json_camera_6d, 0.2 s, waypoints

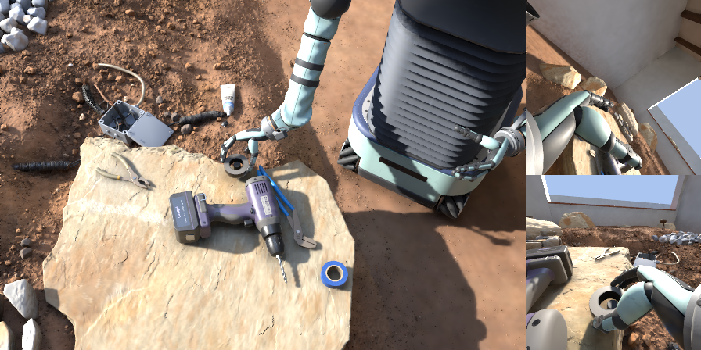R -68 -29 1340, -32 91 25, -92 -37 16, 58, tips 13 5 105, 18 76 106, 3 76 105. L 403 -52 1055, -98 -20 -7, 16 -89 43, 81, tips 13 10 103, 18 -89 104, 3 -89 105. Camera 1146, 0 -54 -84
{"right": {"position": [-0.068, -0.029, 1.340], "rotation": [-0.243, 0.180, -0.953, -0.915, -0.367, 0.164], "gripper": 0.058, "thumb": [0.013, 0.005, 0.105], "index": [0.018, 0.076, 0.106], "middle": [0.003, 0.076, 0.105]}, "left": {"position": [0.403, -0.052, 1.055], "rotation": [0.149, -0.405, -0.902, 0.156, -0.891, 0.426], "gripper": 0.081, "thumb": [0.013, 0.010, 0.103], "index": [0.018, -0.089, 0.104], "middle": [0.003, -0.089, 0.105]}}

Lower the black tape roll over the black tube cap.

{"right": {"position": [-0.067, -0.022, 1.351], "rotation": [-0.247, 0.184, -0.951, -0.915, -0.367, 0.166], "gripper": 0.044, "thumb": [0.013, 0.018, 0.104], "index": [0.018, 0.071, 0.106], "middle": [0.004, 0.069, 0.105]}, "left": {"position": [0.403, -0.052, 1.055], "rotation": [0.150, -0.406, -0.902, 0.156, -0.891, 0.427], "gripper": 0.081, "thumb": [0.013, 0.010, 0.103], "index": [0.018, -0.089, 0.104], "middle": [0.003, -0.089, 0.105]}}
